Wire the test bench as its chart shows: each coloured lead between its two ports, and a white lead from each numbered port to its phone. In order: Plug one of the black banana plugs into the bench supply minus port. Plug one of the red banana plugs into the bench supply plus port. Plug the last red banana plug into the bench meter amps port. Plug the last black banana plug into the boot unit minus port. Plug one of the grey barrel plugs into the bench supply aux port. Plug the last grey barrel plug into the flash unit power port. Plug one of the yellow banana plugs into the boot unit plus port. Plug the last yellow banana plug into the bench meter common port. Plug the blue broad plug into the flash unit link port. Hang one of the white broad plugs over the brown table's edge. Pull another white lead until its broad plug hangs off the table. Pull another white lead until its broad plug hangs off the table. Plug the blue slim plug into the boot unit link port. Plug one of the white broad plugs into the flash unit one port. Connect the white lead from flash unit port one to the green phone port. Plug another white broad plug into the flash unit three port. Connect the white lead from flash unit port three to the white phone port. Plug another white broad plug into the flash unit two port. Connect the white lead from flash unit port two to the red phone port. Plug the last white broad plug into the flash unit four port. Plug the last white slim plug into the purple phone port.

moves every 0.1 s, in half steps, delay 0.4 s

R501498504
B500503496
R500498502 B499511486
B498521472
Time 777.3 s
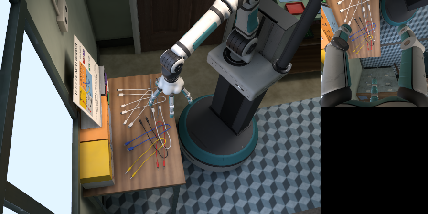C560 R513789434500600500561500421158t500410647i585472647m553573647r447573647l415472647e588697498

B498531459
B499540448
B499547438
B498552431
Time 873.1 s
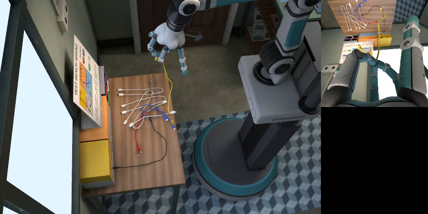C560 R503720435470595493426472438000t500494634i600468640m505507634r494507634l400468640e621670462

hold
hold
hold
hold
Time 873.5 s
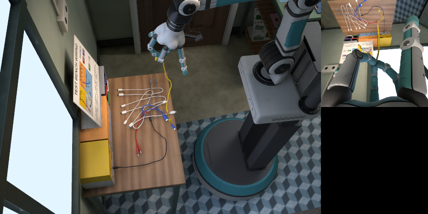C560 R503720435470595493426472438000t500494634i600468640m505507634r494507634l400468640e621670462

hold
hold
hold
hold
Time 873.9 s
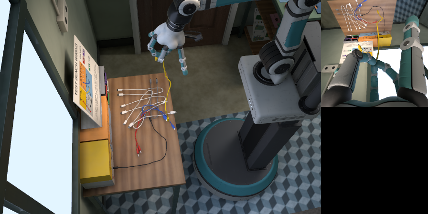C560 R503720435470595493426472438000t500494634i600468640m505507634r494507634l400468640e621670462

hold
hold
hold
hold
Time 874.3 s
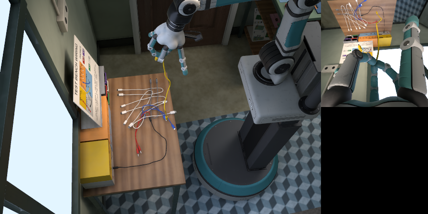C560 R503720435470595493426472438000t500494634i600468640m505507634r494507634l400468640e621670462

hold
hold
hold
hold
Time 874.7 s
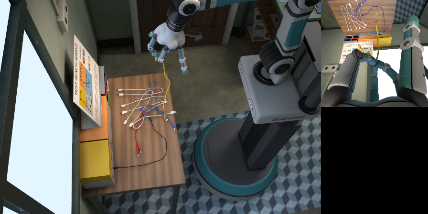C560 R503720435470595493426472438000t500494634i600468640m505507634r494507634l400468640e621670462

hold
hold
hold
hold
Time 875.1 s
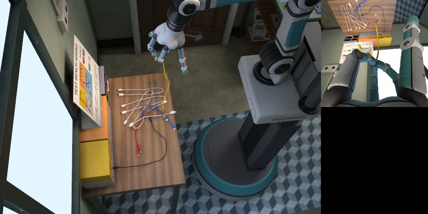C560 R503720435470595493426472438000t500494634i600468640m505507634r494507634l400468640e621670462

hold
hold
hold
hold
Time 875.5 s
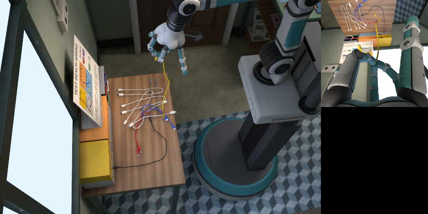C560 R503720435470595493426472438000t500494634i600468640m505507634r494507634l400468640e621670462

hold
hold
hold
hold
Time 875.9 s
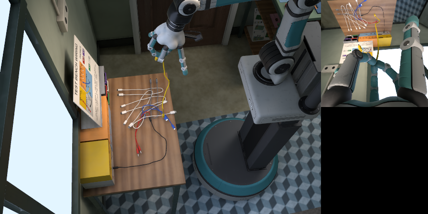C560 R503720435470595493426472438000t500494634i600468640m505507634r494507634l400468640e621670462

hold
hold
hold
hold
R493508505500502500500
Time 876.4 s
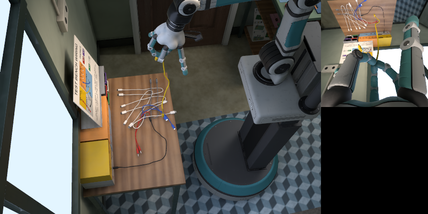C560 R503720435470595493426472438000t500494634i600468640m505507634r494507634l400468640e621670462

R479522505500506500500
R457542505498512498500
R437560504496516498500
R427570507494520497500
R423574506494520497500
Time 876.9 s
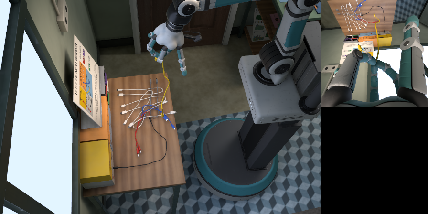C560 R502721435470595493426472439000t500494634i600468640m505507634r494507634l400468640e620670462

R423574506496520500500
R425574507496520501500
R425574507494520501500
R424574509494522503500
